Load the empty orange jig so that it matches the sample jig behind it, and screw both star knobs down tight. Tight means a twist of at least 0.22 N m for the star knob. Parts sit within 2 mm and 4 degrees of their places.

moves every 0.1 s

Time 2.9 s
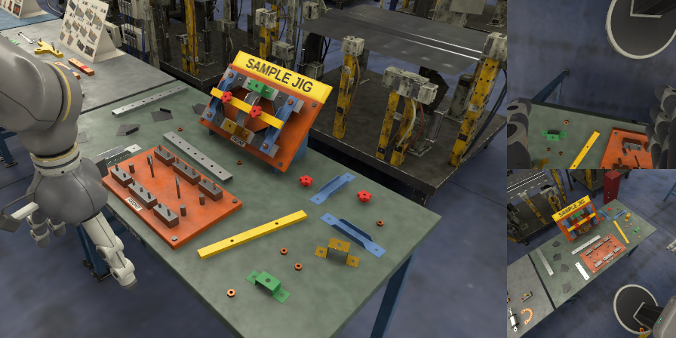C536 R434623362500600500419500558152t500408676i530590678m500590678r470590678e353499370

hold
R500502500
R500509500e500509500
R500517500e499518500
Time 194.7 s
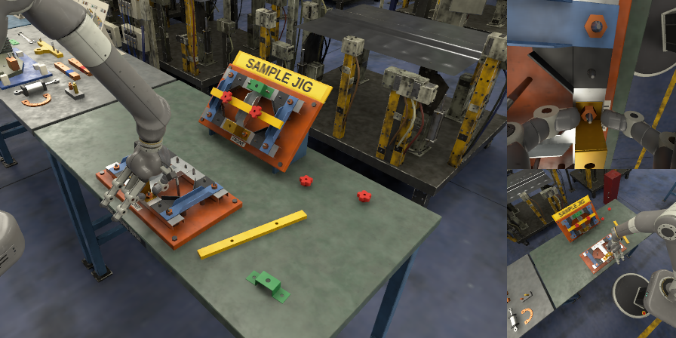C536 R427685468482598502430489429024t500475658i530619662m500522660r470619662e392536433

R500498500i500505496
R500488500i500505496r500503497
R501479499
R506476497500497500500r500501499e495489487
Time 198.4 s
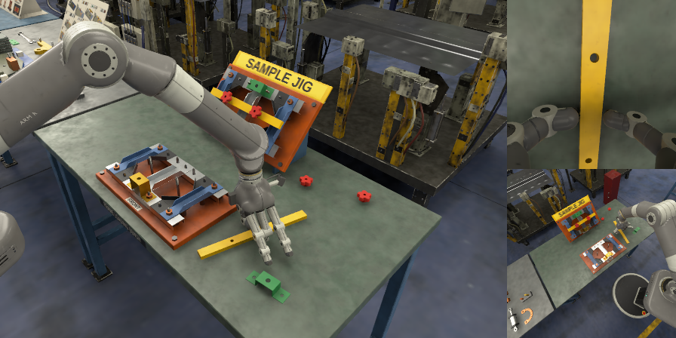C536 R503699445508599487547485413027t500473658i530625657m500524660r470624657e430565425

Rt500503500m500495499
Rt500503500m500495500
Rt500504500m500500499
Rt500501499i500499501m500496498r500499501
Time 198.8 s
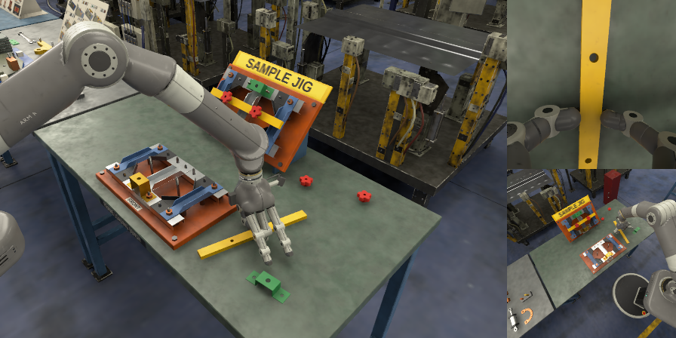C536 R503699445508599487547485413022t500475658i530625657m500520660r470624657e430565425

Rt500506497i500496504m500487493r500496504
Rt500511494i500493506m500478488r500493506
Rt500512494i500491507m500478488r500492506
Rt500514493i500491507m500478489r500492506
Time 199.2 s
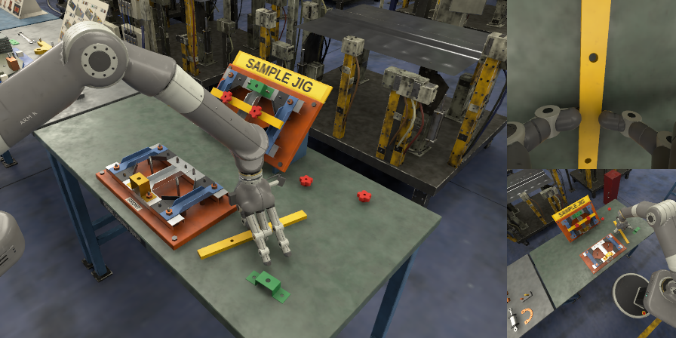C536 R503699444508599487547485413019t500476657i530613666m500518659r470616663e430565425

Ri500494504r500492506
Ri500497502r500492505
Rr500492505
Rr500492505
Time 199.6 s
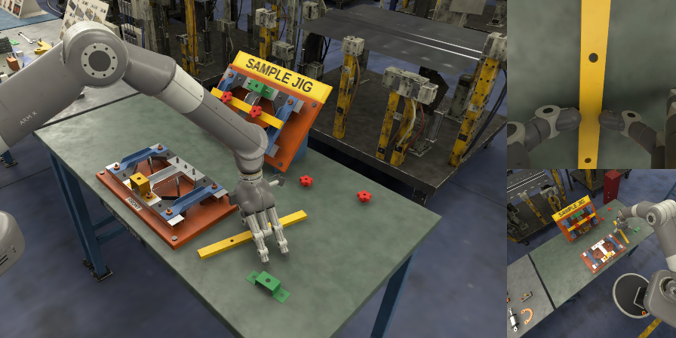C536 R503698444508599487547485413019t500476658i530605672m500518659r470607670e430565425

Rr500492505
Rt500515492r500492505
R500501500i500502498r500493503
R500498500
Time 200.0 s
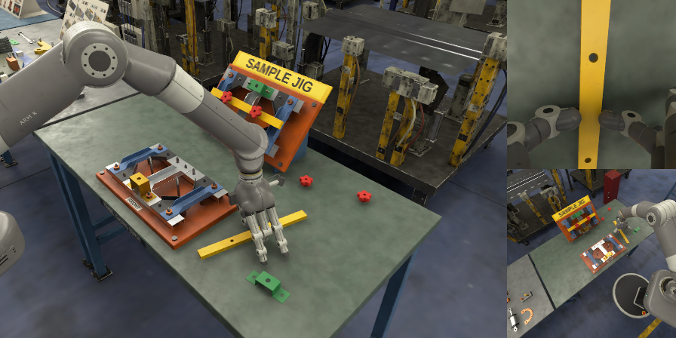C536 R503698444508599487547485413019t500476658i530604673m500518659r470597675e429565425

R500494500
R500491500r500498501
R500490500502500501500
R500491499503500502500t500516491m500475485e504494487
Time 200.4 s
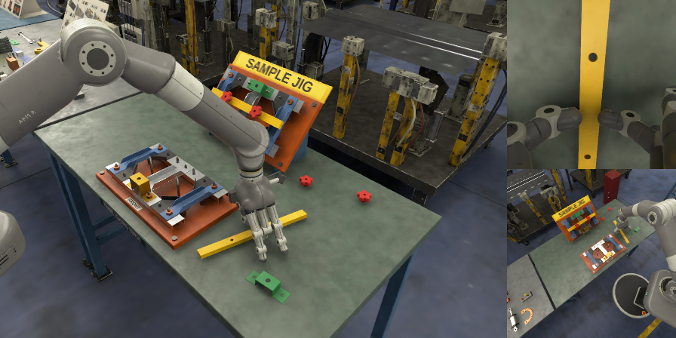C536 R503696444506599488547487413018t500477658i530602674m500518661r470595676e429564424

R501492499504501502500
R501490499504500501500
R500490500504500501500
R499491500504500502500
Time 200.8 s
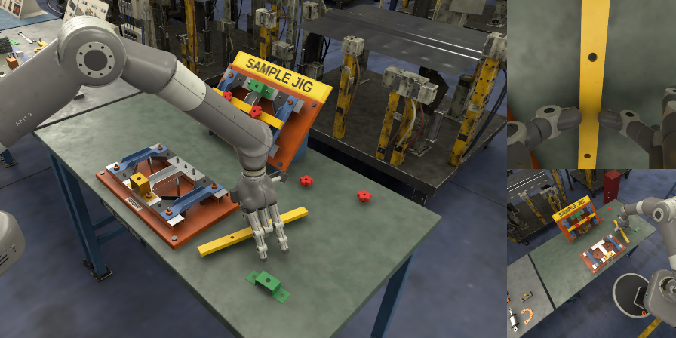C536 R503693444504600494547493412017t500477659i530602674m500517662r470595676e431561419

R500493499503500502500
R501495499502500501500
hold
R499497500
hold
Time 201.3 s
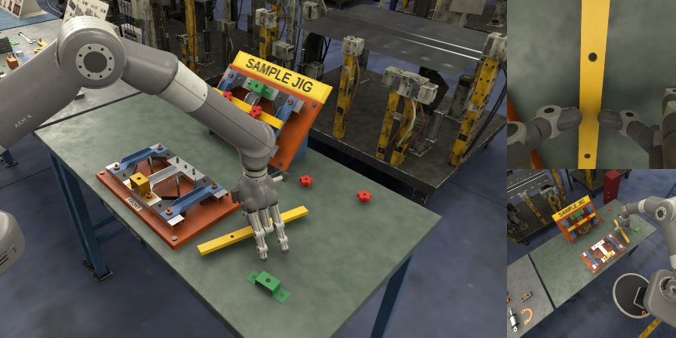C536 R504693444503600496547496412017t500477659i530602674m500517662r470595676e432561416

hold
hold
hold
R499497499
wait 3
R498493501500499500500
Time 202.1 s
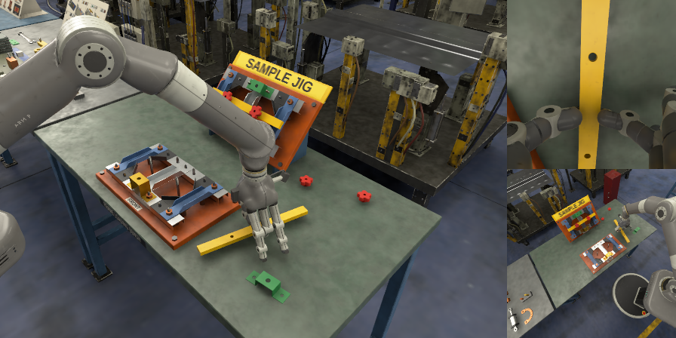C536 R503692444503600496547496412017t500477659i530602674m500517662r470595676e432560416

R497489502500498500500
R493485505500495500500
R488483508500491500500
R483481512500487500500
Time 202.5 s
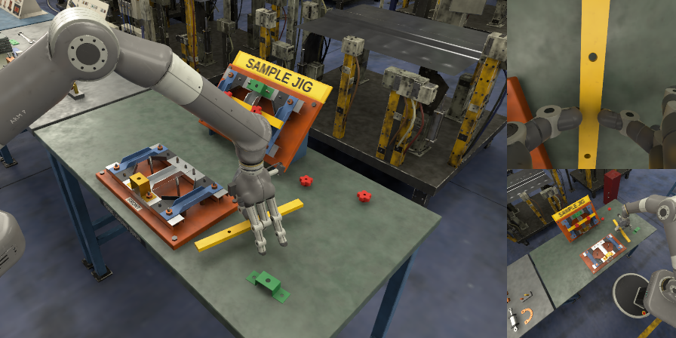C536 R501688446503600497554496416017t500477659i530602674m500517662r470595676e429556416

R478480515500484500500
R474479518500480500500
R471479521500477501500
R468480522500475501500
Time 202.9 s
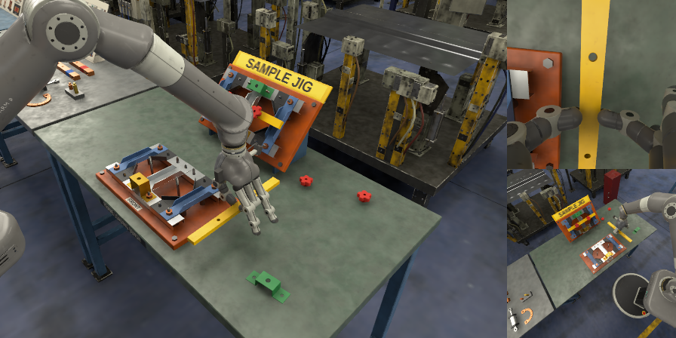C536 R490680454504600498576496436017t500477659i530602674m500517662r470595676e422548416

R467481522500475500500
R467482523500475500500
R467483524499474501500e487487497
R468484523499475501500
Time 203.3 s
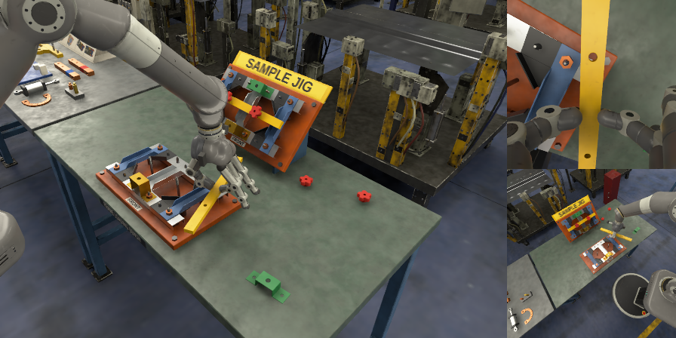C536 R475673464505600499595495471017t500477659i530601674m500517662r470595676e414540415

R468485522500475501500
R466486523500475501500
R466488524500475501500
R467490524500475501500
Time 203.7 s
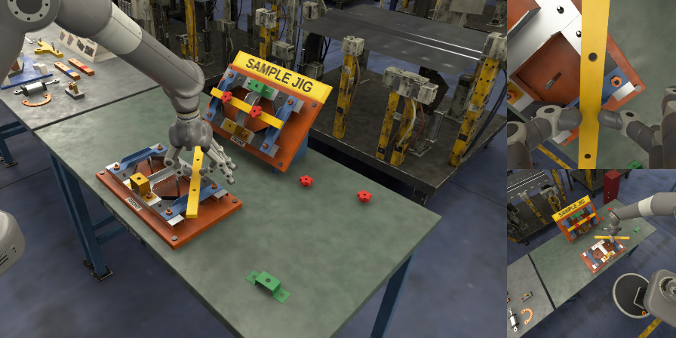C536 R460668474504600500599496509017t500477659i530601674m500517662r470595676e409536415

R468492522500475500500
R468493522500475500500
R467496522500476501500m500475483
R471499520500478501500
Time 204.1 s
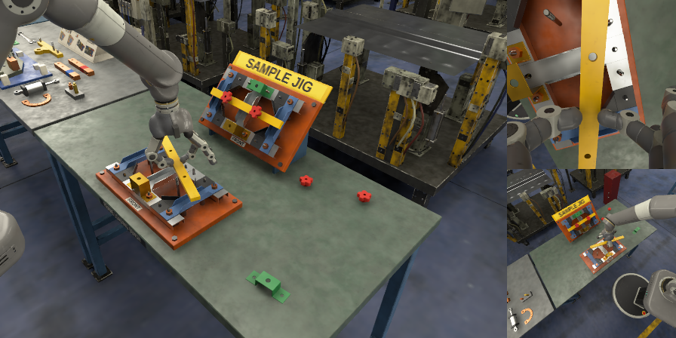C536 R446666483504600502589496546017t500477659i530601674m500517662r470595676e405534416

R475501516500481501500
R479502513500484500500
R484503510500488500500
R489504507501492501500e505504502
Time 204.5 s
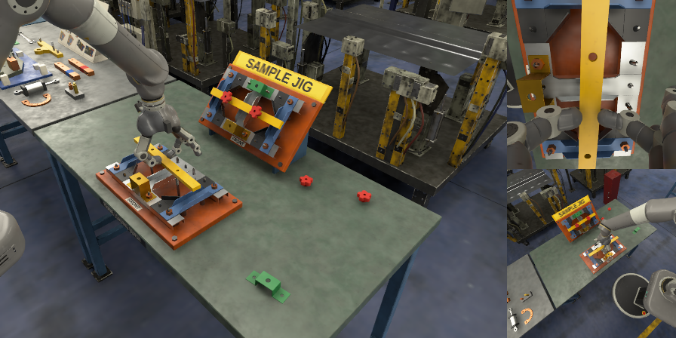C536 R436668489503600502574496567017t500477659i530601674m500517662r470595676e404534419

R494505504501496500500e505504501
R498502501500498500500
hold
hold
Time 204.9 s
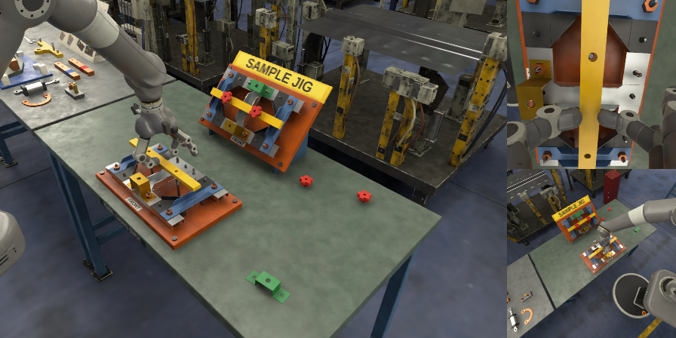C536 R435670491503600503571496570017t500477659i530601674m500517662r470595676e405536420

hold
hold
hold
R499501499
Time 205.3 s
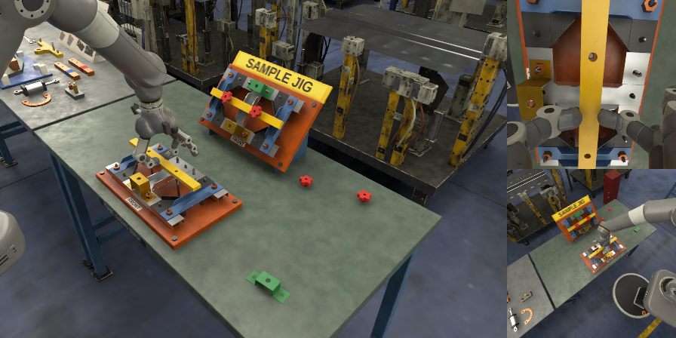C536 R435670490503600503571496570017t500477659i530601674m500517662r470595676e405536419

R499504498501500500500
R499506499
R500504500
R499502500
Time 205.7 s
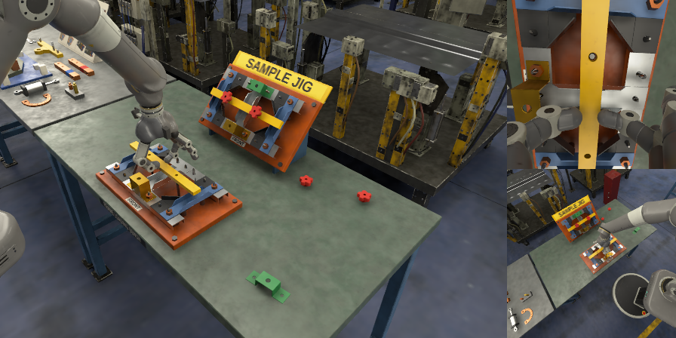C536 R435673490503600503571496570017t500477659i530601674m500517662r470595676e406537420

hold
R499497499
hold
R500498500
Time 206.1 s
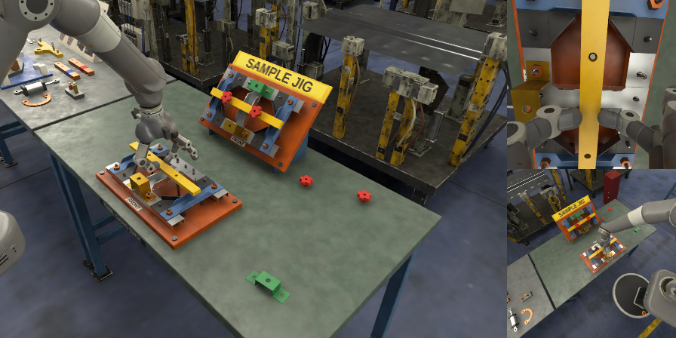C536 R435674490503600504571496570017t500477659i530601674m500517662r470595676e406537420

R500503500
R500508500
R499510499500500499500
R499508499
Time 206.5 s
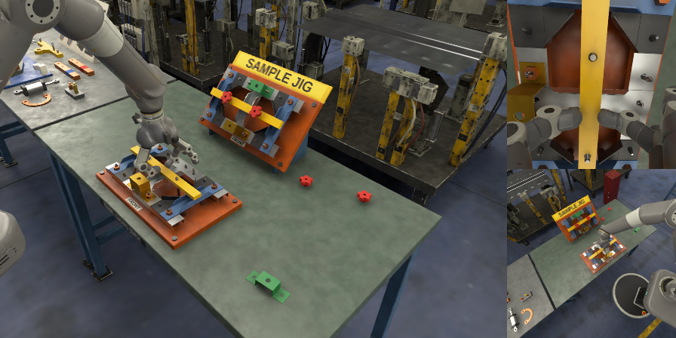C536 R434678490503600503571495570017t500477659i530601674m500517662r470595676e407539422

R499504500
hold
hold
R500500499t500512494i500505497m500480487
Rt500504498i500502499m500493496
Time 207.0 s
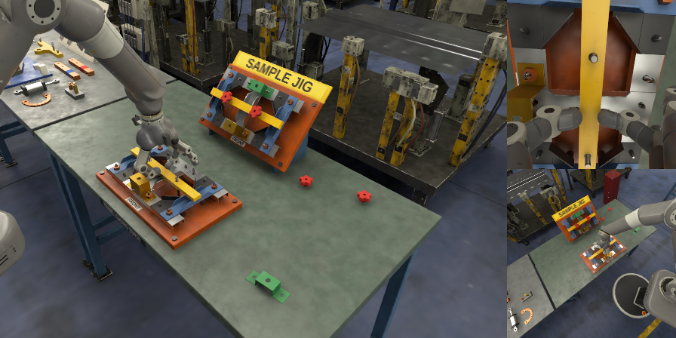C536 R434679490504600504571495570017t500477659i530602674m500517662r470595676e407539423

Rt500499500i500501500m500501500
Rt500498500i500499500m500502500
Rt500496500m500504500
Rt500495500i500497502m500505500
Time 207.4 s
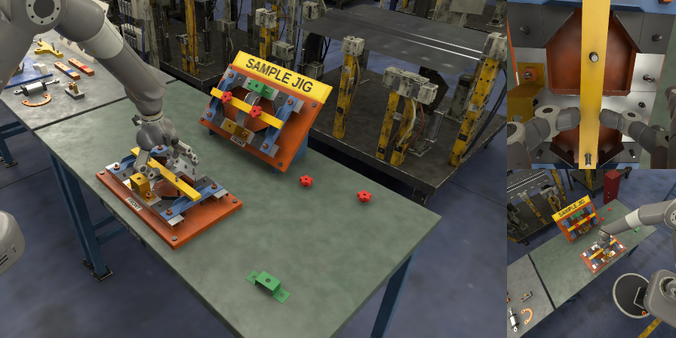C536 R434679490504600504571495570022t500475658i530601674m500520662r470595676e407539423

Rt500494501i500510494m500508499r500515492
Rt500494500i500515490r500517491
R499501500i500518487m500504499r500517490
Rm500501499r500516489
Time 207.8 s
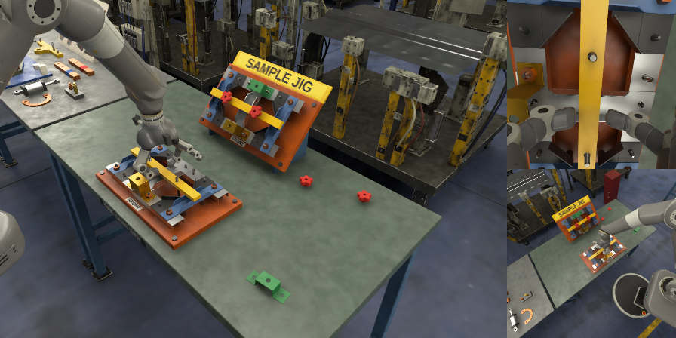C536 R435679490503600503571495570033t500470658i530616664m500527661r470613667e407539423

R499499499t500504500i500511490m500495499r500514489
R499489499t500506499i500505495m500493497r500507494
R499478500500499500500t500511496i500500499m500486493r500499501
R499476501501494500500t500514494i500497502m500481490r500495504
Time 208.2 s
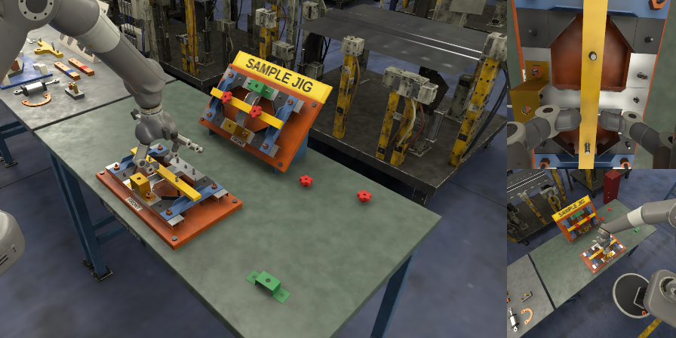C536 R434673490503600504570495571015t500478656i530617664m500516656r470619662e406537421

R498481501501487501500t500513495i500495504m500483492r500494505
R497487502501477503500t500496503i500506495m500509506r500506494
R496492502501469504500r500508493
R495496502501465504500
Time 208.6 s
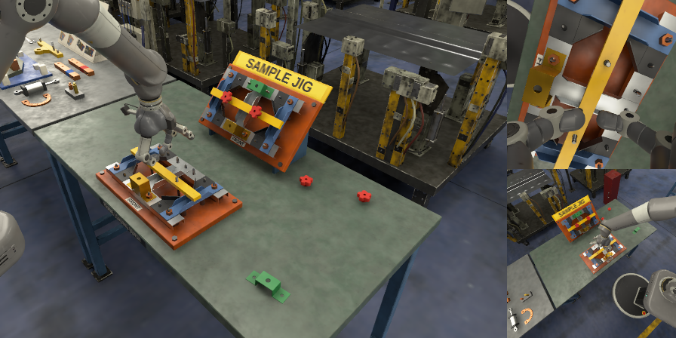C536 R432668491498600506538496592016t500479657i530617664m500518659r470623659e408535415

R494499502501463504500e520511490
R494500501500462505500i500505496
R494502500499462505500i500505496
R493503500499462504500i500505496
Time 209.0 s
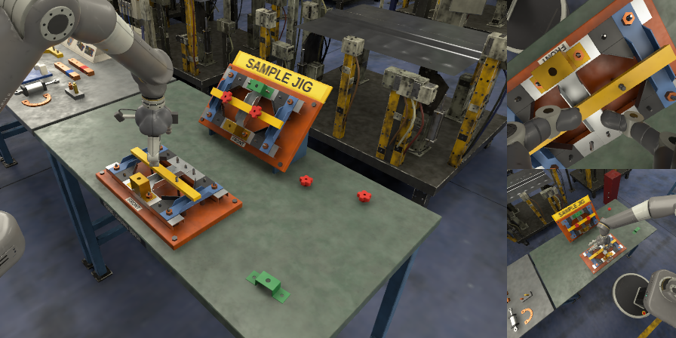C536 R430668491489599501481497598022t500476657i530621660m500521660r470624657e416541413

R492503500498462504500i500504496
R492502500497462503500i500503497
R492503499497462503500
R491503499497462503500
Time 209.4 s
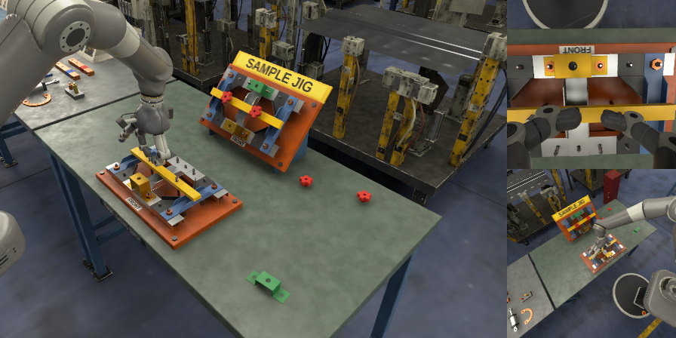C536 R426669490486599490430498571022t500476658i530624657m500521660r470624657e420546416

R491503498496462502500e504510511
R491503498496462501500
R489504497496462501500
R487504496495463501500
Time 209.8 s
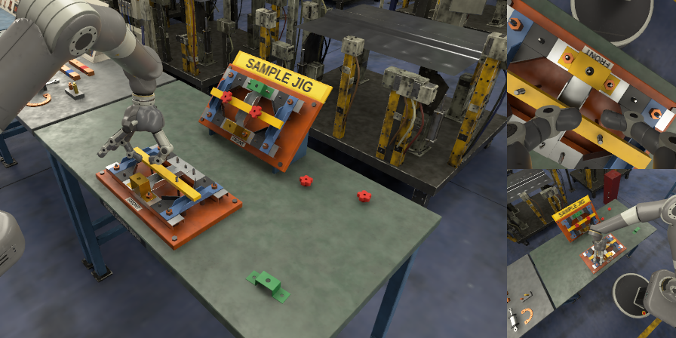C536 R422670489494597478402498520022t500476658i530625657m500521660r470624657e420549421

R487505495495463500500
R487507493496462499500
R485508492496462498500e490496508
R484509491496464498500e491496507
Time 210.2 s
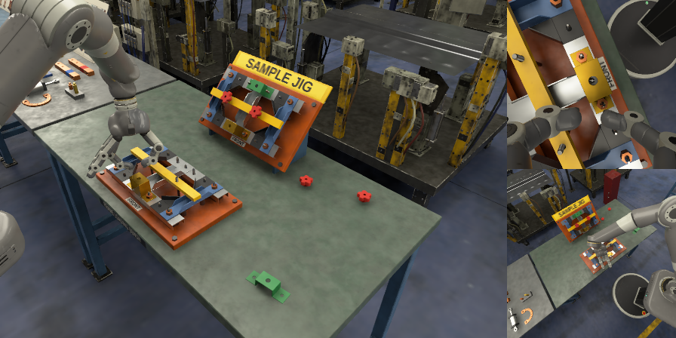C536 R417673486508596473405499470022t500476658i530625657m500521660r470624657e416548425

R486511491497468498500e491496506
R490512493498477498500e494498505
R493512495499485498500
R496507498499493499500
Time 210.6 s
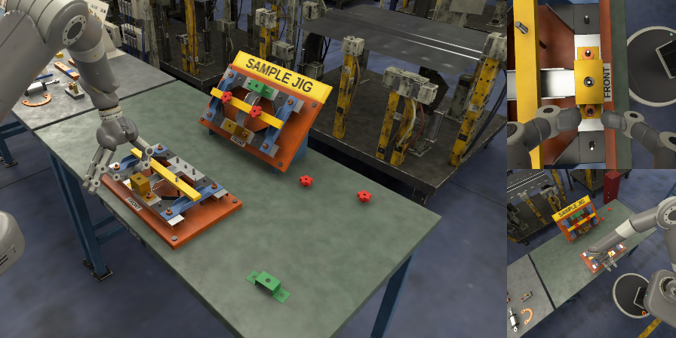C536 R412679483521595475424500436022t500476658i530625657m500521660r470624657e413547427

R498502499
hold
hold
hold
hold
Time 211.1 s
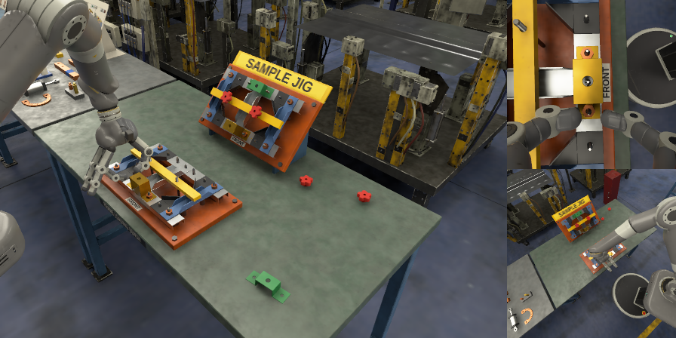C536 R412679483521594475424500436022t500476658i530625657m500521660r470624657e413548428

R501500500
hold
hold
hold
R500506501
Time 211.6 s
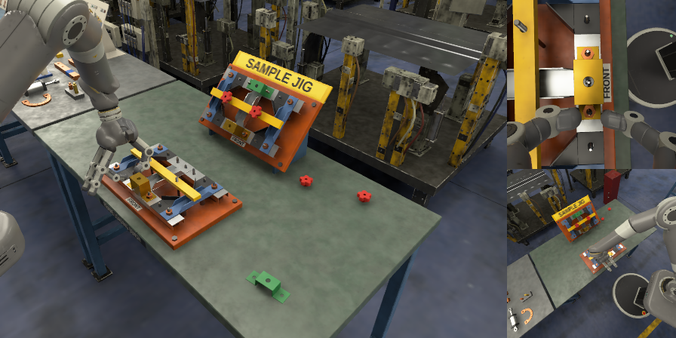C536 R412679483521594475423500436022t500476658i530625657m500521660r470624657e413548428

R500512501501499501500
R500514500
R500513499
R499508500
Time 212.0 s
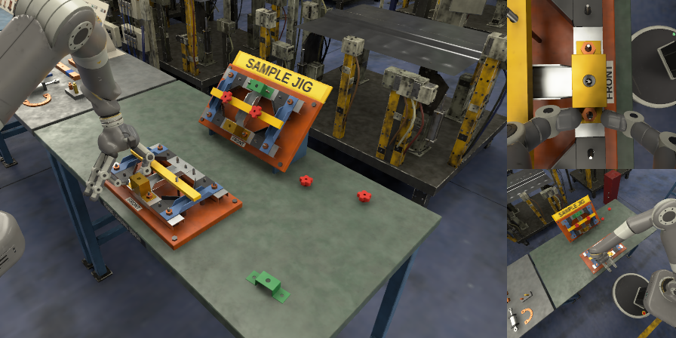C536 R412684483521595476424500435022t500476658i530625657m500521660r470624657e415551430

hold
hold
Rt500504500m500496500
Rt500505500m500495500
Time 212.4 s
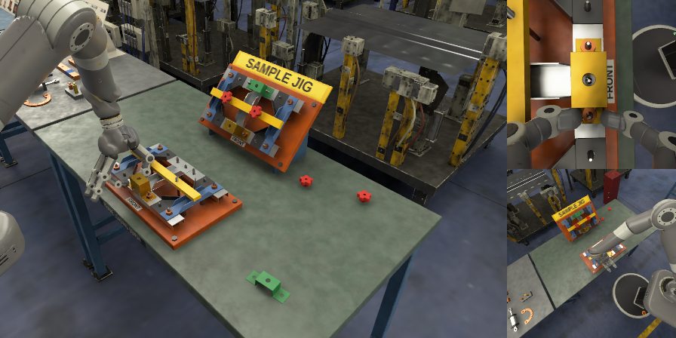C536 R412685483521595476424500435018t500478658i530625657m500519660r470624657e415551430

Rm500495500
Rt500504500m500495500
Rt500498500m500495500
Rt500501499i500499501m500497498r500499501
Rt500502498i500494505m500496497r500495504
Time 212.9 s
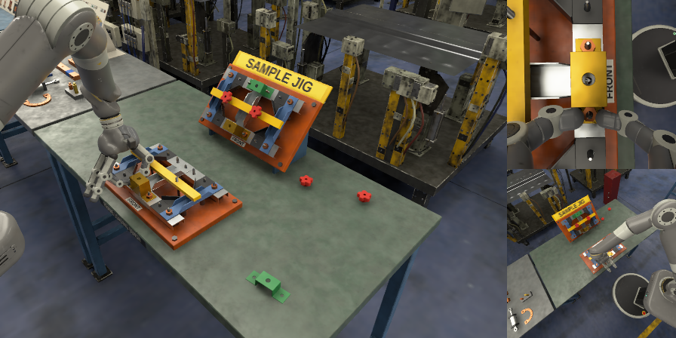C536 R412685483521595476424500435013t500479658i530624657m500515660r470624658e415551430

Rt500505498i500493506m500496497r500494505
Ri500492506m500496499r500493505
R500500500500496500500t500504499i500493505r500493505
R500500500500493500500i500495504m500495498r500494504
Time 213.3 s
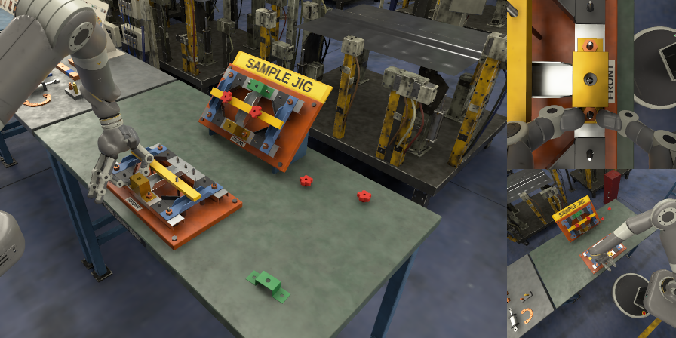C536 R412685483521595477427500432012t500480658i530615665m500515660r470615664e415551430

R500500499500495500500t500504498i500495504m500494497r500495504
Rt500505498i500494504m500493497r500495504
Rm500492496r500494504
Rt500506497i500495503m500491496r500494504
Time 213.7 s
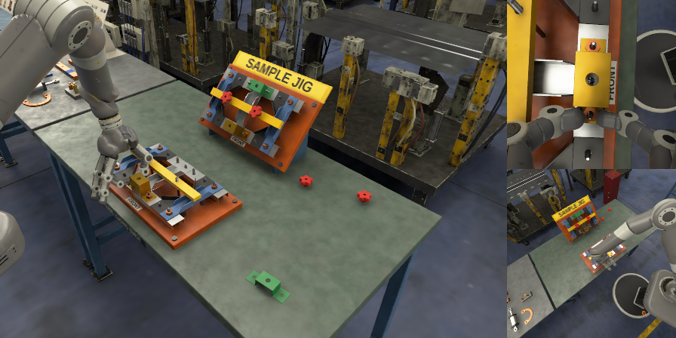C536 R412685483522595477429500430012t500480658i530608669m500515660r470608669e414550430

Rt500505498m500493497r500497502
Rt500502499i500501500m500498499r500501499
Rt500499500i500503498m500501500r500504498
Rt500498500m500502500
Rt500496500i500501499m500504500
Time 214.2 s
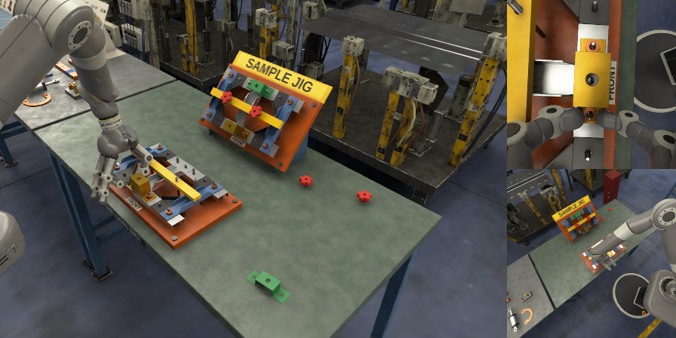C536 R412685483522595477429500430013t500479658i530609669m500516660r470611668e414550430

Rt500495500m500505500
Rt500497500i500501499m500504500r500500499
Rt500499500i500508495r500507495
R500499501i500511492r500510492
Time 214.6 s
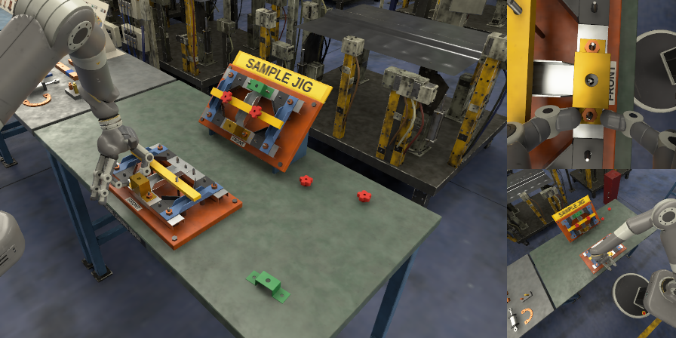C536 R412685483522595477429500430022t500475658i530612667m500521660r470612667e414550430

R500493501i500510492m500501500r500510492
R500487500t500501500
R500485499i500503497r500509492
R500487499
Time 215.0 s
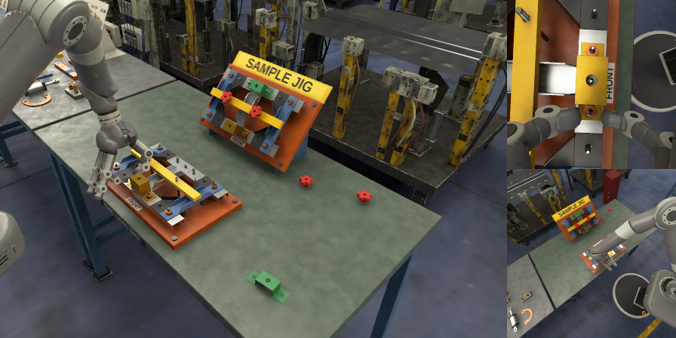C536 R412680483522595477429500430022t500476658i530617663m500521660r470619662e413547428

R500493500r500505496
R500498500r500504497
Rr500502498
Ri500506495
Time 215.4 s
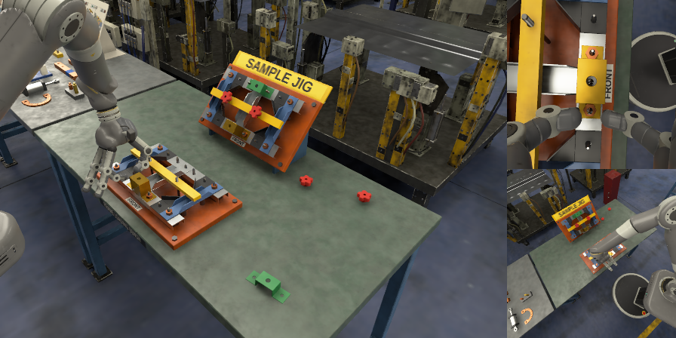C536 R412678483522595477429500430022t500476658i530615665m500522660r470624658e413546427

R501498500
R503490498500502500500r500502498
R508482495501506500500i500505496e500491487
R517479488502514501500i500505496e504490479
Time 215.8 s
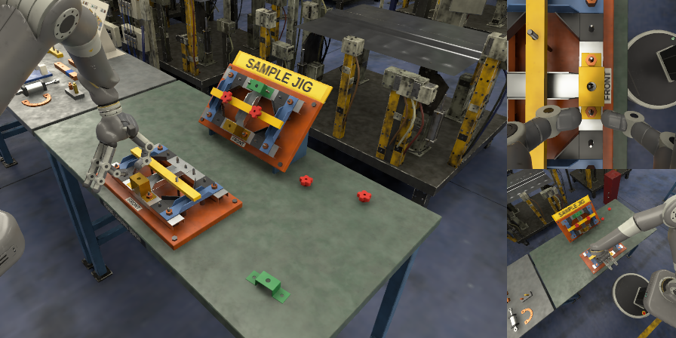C536 R415673481521595477424501435022t500476658i530620662m500522660r470623659e412544424

R529481480502523502500i500505496e507491473
R538485474502530502500i500504496e510493470
R542490470503534501500t500496500m500504500e513495469
R544494469504536501500t500487500m500513500
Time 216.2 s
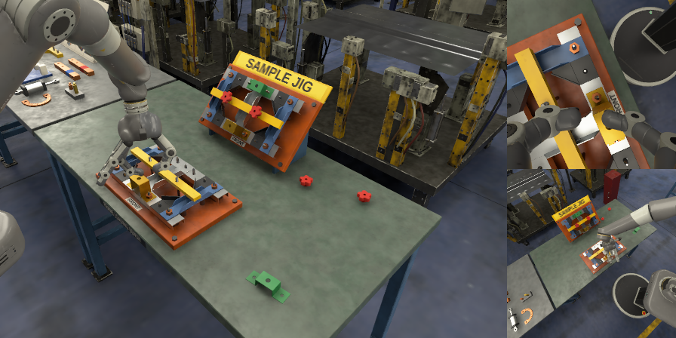C536 R431667470507597475403501477026t500474658i530624657m500524660r470623659e417540411

R545496468504536501500
R545498467504535500500
R544500466504535499500
R544502466503536499500
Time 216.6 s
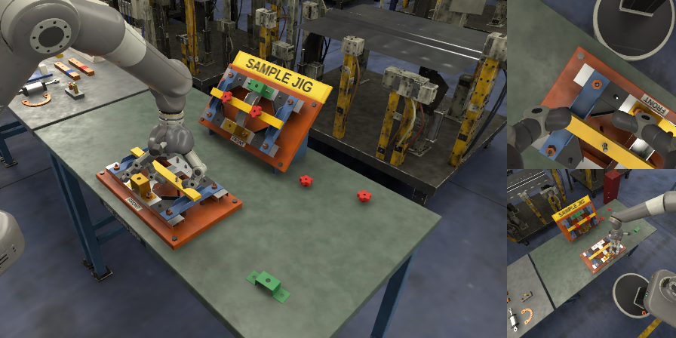C536 R451667456494598481405500531047t500464657i530625657m500534660r470623659e421540399

R543503466503536499500e510506474
R542504466503535498500e509506473
R541505464503535497500
R540506464503535497500
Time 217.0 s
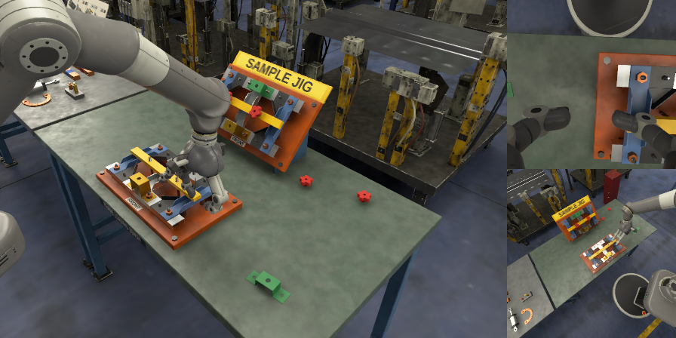C536 R470669441489599490436500577048t500463658i530625657m500534660r470623659e426542388

R540507465502535496500
R539508465501535496500
R537509465501535496500
R536510465501535496500
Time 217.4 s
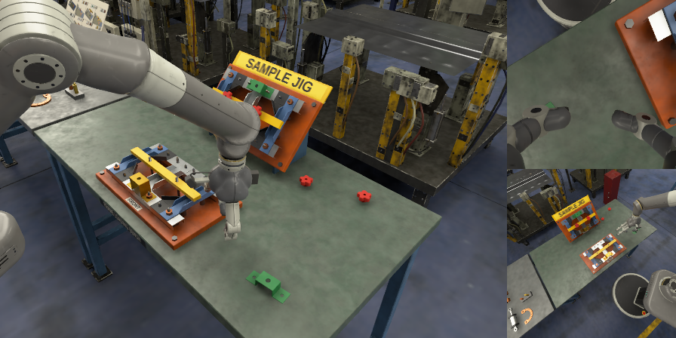C536 R487673426491600498485501599048t500463658i530625657m500534660r470623659e429545381

R537512464500535495500
R536514464500535495500e510512488
R535516464499535496500
R532519465499533496500
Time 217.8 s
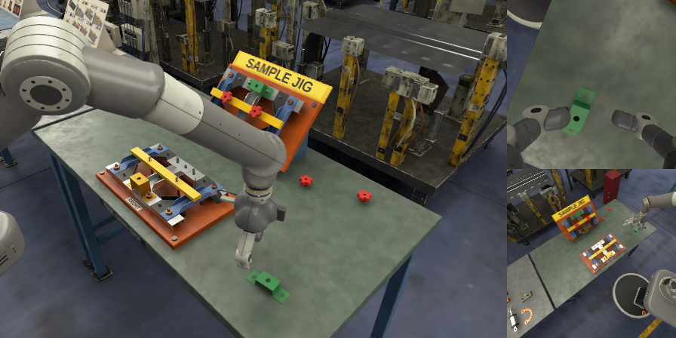C536 R503679410496600501539501592048t500463658i530625657m500534660r470623659e433551376

R529521471498529496500
R520521480498520497500
R511519489499511498500
R504511496
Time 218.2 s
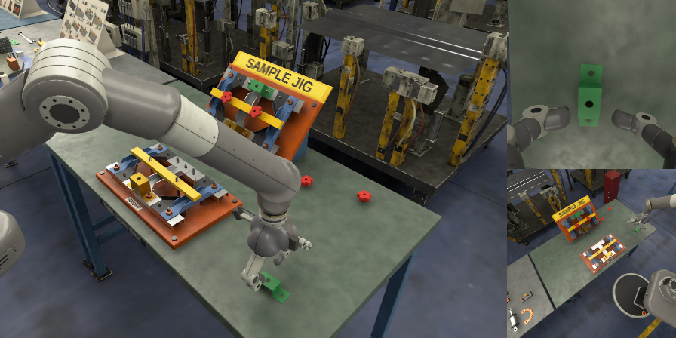C536 R511688403499600500562501578048t500463658i530625657m500534660r470623659e438558376

R501503499500501499500
hold
hold
R499506500500499500500
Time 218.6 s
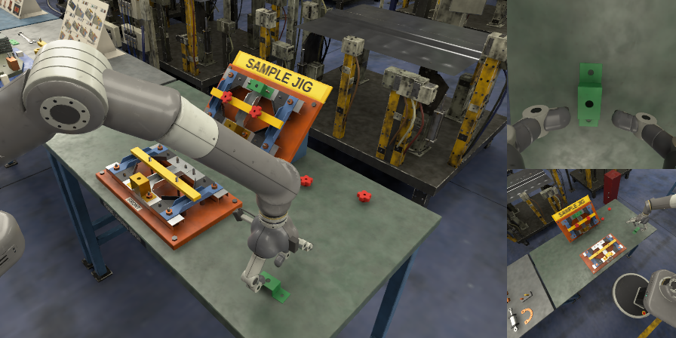C536 R512688403500600500563500578048t500463658i530625657m500534660r470623659e438558376

R498512499
R498513499499499500500
R499510500
R499507501
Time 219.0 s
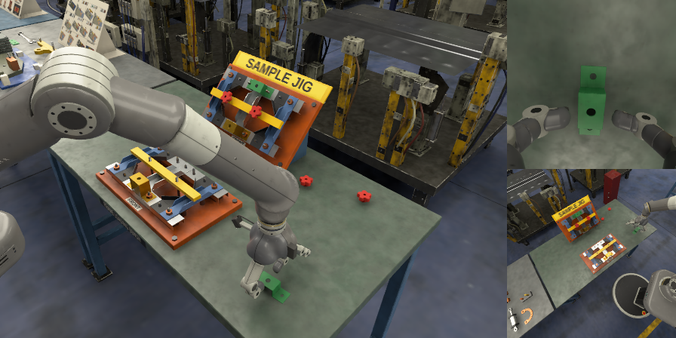C536 R511693402499600499562501579048t500463658i530625657m500534660r470623659e440561377

R500505500t500504500m500496500r500502498
Rm500495500
Rt500504500m500495500
Rt500506500m500495500
